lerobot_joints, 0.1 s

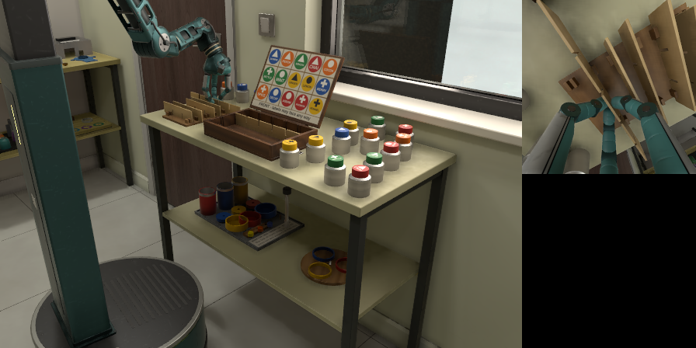R joints -30 26 71 -37 -97 -105, 477 165 32, -14 -2 -99, -62 79 7, 7, tips 0 -11 153, 11 6 153, -10 6 153. Torso joints 685. Base. Camera -319 -1275 498, 51 75 -42, 82 -57 -1
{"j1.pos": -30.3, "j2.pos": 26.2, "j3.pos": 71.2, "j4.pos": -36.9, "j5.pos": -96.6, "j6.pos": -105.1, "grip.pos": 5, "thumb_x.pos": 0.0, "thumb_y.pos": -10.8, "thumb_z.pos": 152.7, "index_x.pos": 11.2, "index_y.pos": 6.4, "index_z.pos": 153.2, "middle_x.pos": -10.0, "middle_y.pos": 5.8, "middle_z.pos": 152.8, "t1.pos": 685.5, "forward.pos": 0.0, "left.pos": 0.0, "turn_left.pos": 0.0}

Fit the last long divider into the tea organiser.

{"j1.pos": -30.4, "j2.pos": 25.9, "j3.pos": 71.7, "j4.pos": -37.0, "j5.pos": -96.7, "j6.pos": -105.2, "grip.pos": 1, "thumb_x.pos": 0.0, "thumb_y.pos": -11.8, "thumb_z.pos": 152.7, "index_x.pos": 11.2, "index_y.pos": 6.4, "index_z.pos": 152.2, "middle_x.pos": -5.9, "middle_y.pos": 3.3, "middle_z.pos": 152.7, "t1.pos": 685.5, "forward.pos": 0.0, "left.pos": 0.0, "turn_left.pos": 0.0}
